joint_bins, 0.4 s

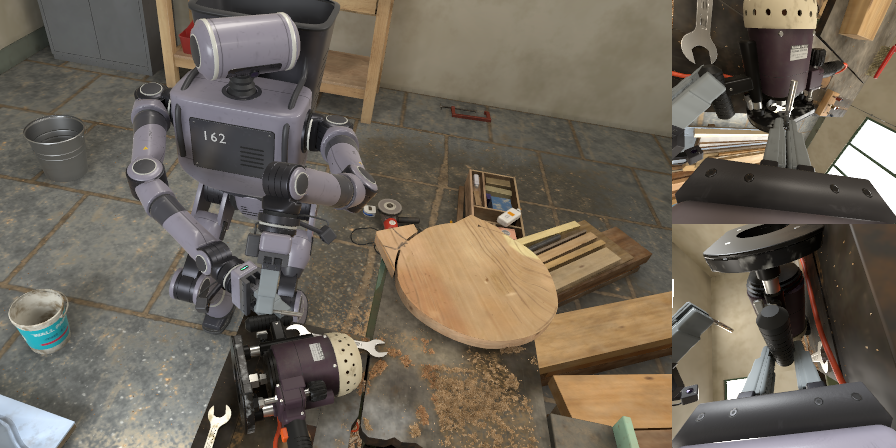R joints 82 -17 -91 39 -106 -6 99, 617 254 60, 55 84 1, 1 0 -100, 29. L joints 98 20 -55 52 -128 89 125, 685 241 168, 63 2 -78, 76 20 62, 6. Torso joints 207. Camera 1212 387 830, -75 -7 -65, -17 98 10

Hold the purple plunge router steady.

128 128 128 128 128 128 128 0 122 119 125 139 112 125 175 0 128
